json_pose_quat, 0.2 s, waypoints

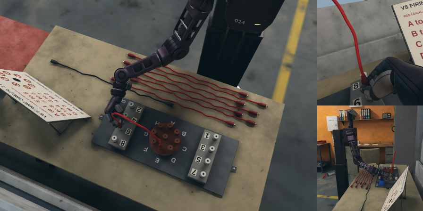R 489 -419 88, 64 54 -55, 69 -72 9, 7, tips 18 26 104, 13 53 106, 5 38 53, -8 37 47, -18 35 43. Base. Camera 854 -160 1178, -40 -10 -91, -22 98 -1
{"arm": {"position": [0.489, -0.419, 0.088], "rotation": [0.136, -0.809, -0.347, -0.454], "gripper": 0.007, "thumb": [0.018, 0.026, 0.104], "index": [0.013, 0.053, 0.106], "middle": [0.005, 0.038, 0.053], "ring": [-0.008, 0.037, 0.047], "little": [-0.018, 0.035, 0.043]}, "base": [0.000, 0.000, 0.000]}

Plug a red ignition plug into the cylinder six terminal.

{"arm": {"position": [0.488, -0.422, 0.091], "gripper": 0.014, "thumb": [0.015, 0.021, 0.104], "index": [0.013, 0.057, 0.106], "middle": [0.005, 0.038, 0.056], "ring": [-0.008, 0.036, 0.050], "little": [-0.018, 0.034, 0.045]}}
